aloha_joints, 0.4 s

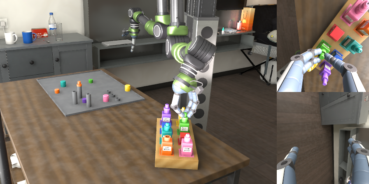R joints 66 -17 125 0 -108 0, 224 -542 118, 26 -58 -78, 31 -71 63, 126, tips 0 -75 146, 12 74 147, -12 74 147. L joints 89 9 98 32 -92 117, 134 672 114, -8 -2 -100, 93 35 -8, 5, tips 0 11 143, 12 -12 146, -12 -11 144. Torso joints 677. Base. Camera 430 1627 574, -12 -92 -36, -99 12 2
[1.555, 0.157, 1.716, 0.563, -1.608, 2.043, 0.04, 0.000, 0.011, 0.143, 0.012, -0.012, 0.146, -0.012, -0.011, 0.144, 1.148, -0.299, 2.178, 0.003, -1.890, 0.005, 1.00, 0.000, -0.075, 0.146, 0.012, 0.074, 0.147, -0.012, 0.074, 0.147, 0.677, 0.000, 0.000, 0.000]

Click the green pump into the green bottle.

[1.556, 0.155, 1.711, 0.564, -1.616, 2.049, 0.00, 0.000, 0.001, 0.140, 0.012, -0.001, 0.142, -0.012, -0.003, 0.143, 1.146, -0.299, 2.184, 0.003, -1.897, 0.006, 1.00, 0.000, -0.075, 0.146, 0.012, 0.074, 0.147, -0.012, 0.074, 0.147, 0.676, 0.000, 0.000, 0.000]
